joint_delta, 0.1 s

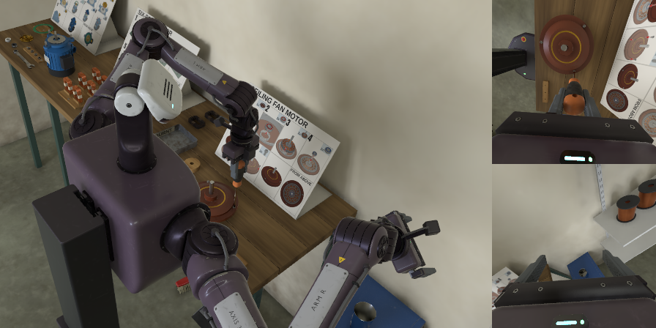R joints 81 112 -53 127 -60 -4 -39, 464 -461 426, 81 -9 -57, -34 -88 -33, 110. L joints 120 29 -122 107 -65 20 81, 463 114 207, 0 -2 -100, 99 10 0, 31. Torso joints 820. Base. Camera -334 -700 1266, 53 52 -67, 75 -65 9

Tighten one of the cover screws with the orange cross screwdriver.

R500498502499498500500500 L526487461508539515249490 B500500500
